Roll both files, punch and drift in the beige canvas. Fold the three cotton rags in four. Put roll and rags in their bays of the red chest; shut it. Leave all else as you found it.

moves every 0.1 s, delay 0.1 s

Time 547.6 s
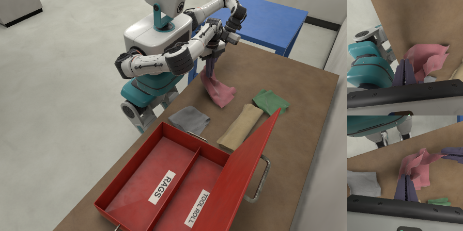C550 R545697485506600497587497550002e504627421 L554699518464589471578512439003e576656610

R504475492499515496500 L514474494500499490500e503479490
R505475491499515495500 L516474493501499490500
R507475489499515495500 L518475491501499490500
R509476488499515495500 L519476490500499490500
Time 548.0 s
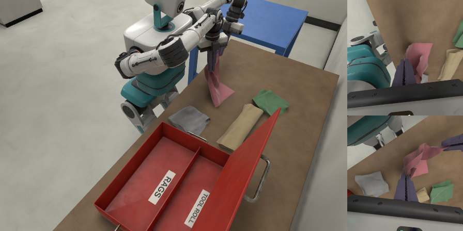C550 R546686481511599493596492528002e499619422 L560687515479594472580500441003e579647605

R510477487499515495500 L520476490500499490500
R511477487499515495500 L521477489500499489500
R512478486499515495500 L522478488500499489500
R512480486499514495500e491490505 L522479487500499489500
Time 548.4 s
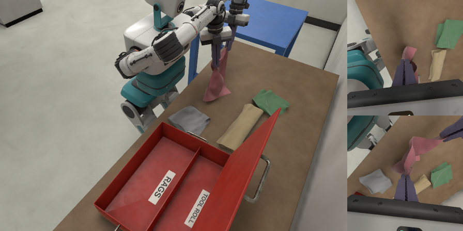C550 R550675475516598489599485506002e494615423 L569676510494596472580488442003e580639599

R513481486499514495500e492490506 L522480487500499489500e499481485
R514481486500515494500e493492504 L522480486501499490500e499481485
R516482485501516492500e494493503 L523481485501500491500e500483483
R519482484501516492500e495494503 L524482483500500491500e500486483
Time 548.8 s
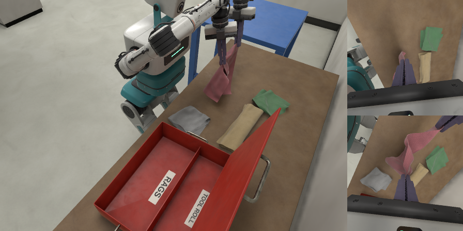C550 R556666469521597485596477484002e491611425 L579667504510596473578476443003e580631592

R521483483501515492500e497495505 L525482482500499491500e500486482
R520484483500515492500 L525484483500499491500e500487482
R519485483500516492500 L524485484500499491500e500489483
R516488486501516492500 L520487486500499491500e499490486
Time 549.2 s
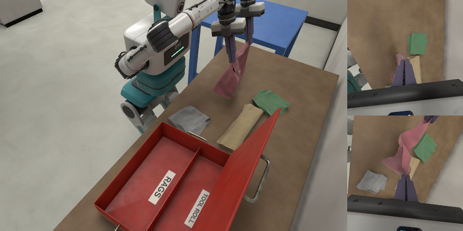C550 R565659462528594480586466462002e490608427 L590659497522594474575466443003e581624583

R513491489501514492500 L516490489500499492500
R507494494500508495500 L509494494500500494500
R503498498500503498500
R501500500
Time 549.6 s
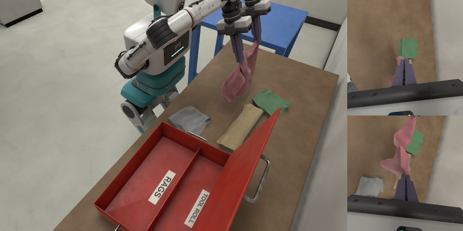C550 R570654457533591475573459445002e489607429 L597655492533591475571459443003e580621578

L500500500
hold
hold
hold
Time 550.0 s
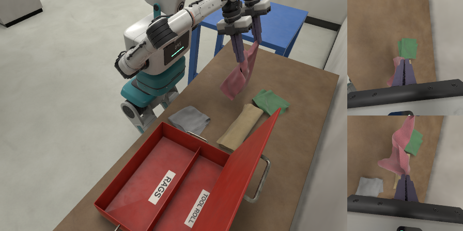C550 R570654457533591475573459445002e489607429 L597655492533591475571458443003e580621579

hold
hold
hold
hold
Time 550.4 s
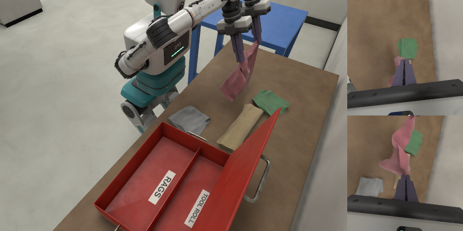C550 R570654457533591475573459445002e489607429 L597655492533591475571458443003e580621579

hold
hold
hold
R500500500500500500509
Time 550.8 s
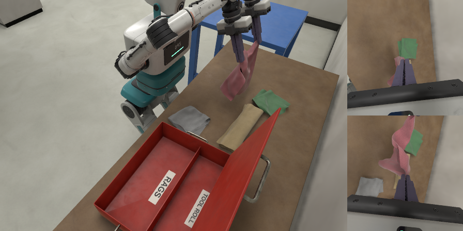C550 R570654457533591475573459445002e489607429 L597655492533591475571458443003e580621579

hold
hold
hold
R499500499500500500509
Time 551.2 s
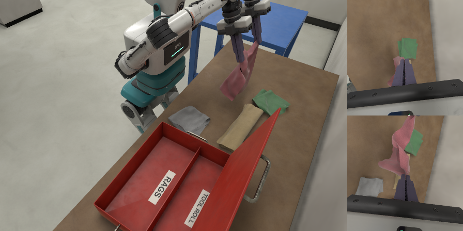C550 R570654457533591475573459445003e489607429 L597655492533591475571458443003e580621579

R498500498
R497499496
R496499494
R495500493
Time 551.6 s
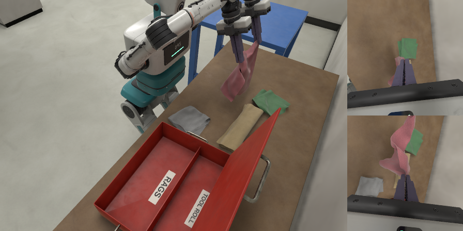C550 R570654456533591475573459445003e489607428 L597655492533591475571458443003e580621579

R494500493
R494499492
R494499491
R494500492
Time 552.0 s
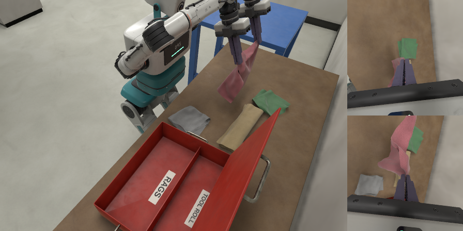C550 R567654452533591475573459445003e486607424 L597655492533591475571458443003e580621579

R494500493
R495499495
R497499496
R498500497
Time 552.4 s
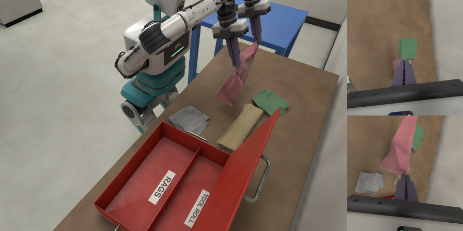C550 R565654449533591475573459445003e484608422 L597655492533591475571458443003e580621579

hold
R500500500
hold
hold
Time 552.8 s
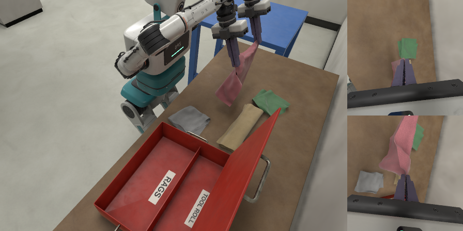C550 R564654448533591475573459445003e483608421 L597655492533591475571458443003e580621579

hold
hold
hold
hold
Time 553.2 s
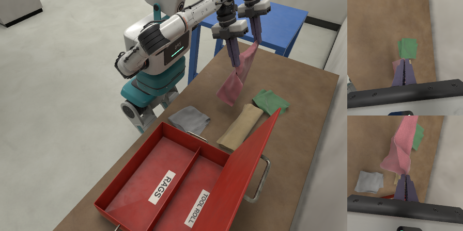C550 R564654449533591475573459445003e483608421 L597655492533591475571458443003e580621579

hold
hold
hold
R499500498
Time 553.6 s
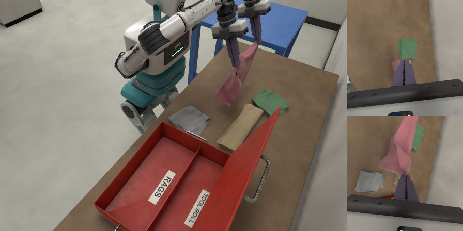C550 R564654449533591475573459445003e483608421 L597655492533591475571458443003e580621579

R498500497
R497500496
R496500495
R496500495
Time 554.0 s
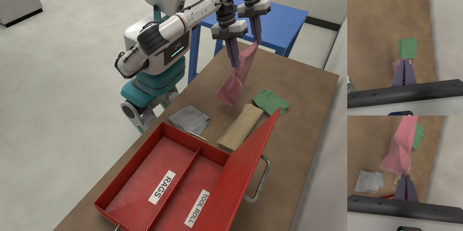C550 R563654447533591475573459445003e482608420 L597655492533591475571458443003e580621579

R496500494
R495500494e493499498
R495500495
R496499495
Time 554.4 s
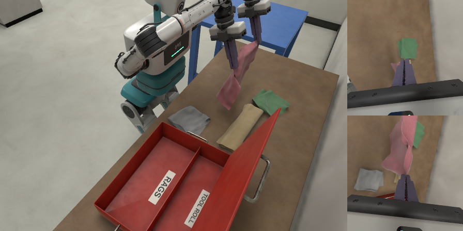C550 R562654445533591475573459445003e480608418 L597655492533591475571458443003e580621579

R497500495
R497500496
R498500497
R498500498
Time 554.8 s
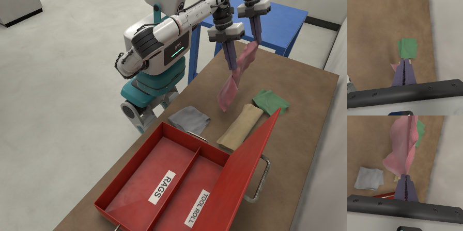C550 R560654443533591475573459445003e478608417 L597655492533591475571458443003e580621579

hold
R500500499
hold
hold
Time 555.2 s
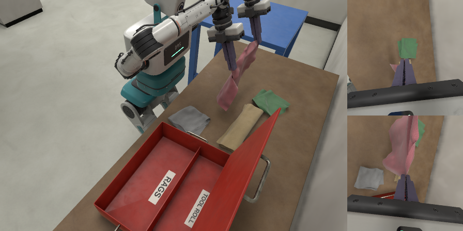C550 R560654443533591475573459445003e478608416 L597655492533591474571458443003e580621579

hold
hold
hold
hold
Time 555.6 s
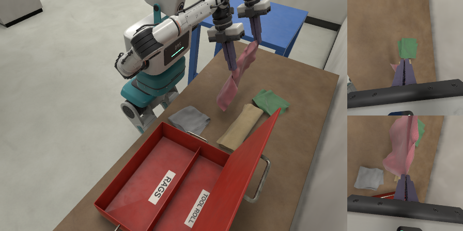C550 R560654443533591475573459445003e478608416 L597655492533591474571458443003e580621579

hold
hold
hold
hold
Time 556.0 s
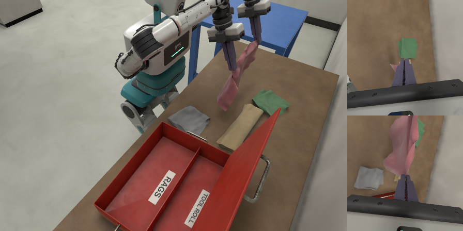C550 R560654443533591475573459445003e478608416 L597655492533591474571458443003e580621579

hold
hold
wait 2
R499500499500500500509
hold
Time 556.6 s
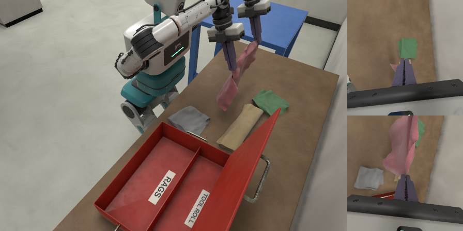C550 R560654443533591475573459445003e478608416 L597655492533591474571458443003e580621579

hold
R500500500500500501509
R499500499
hold
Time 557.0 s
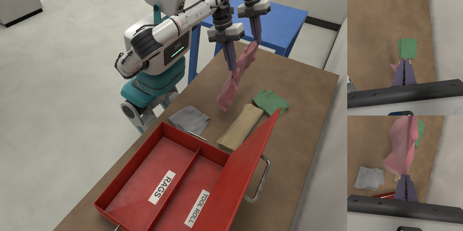C550 R560654443533591476573459445003e478609416 L597655492533591474571458443003e580621579

hold
hold
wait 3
R503500503499500500510 L500500500
R506501508499500500514 L500499499
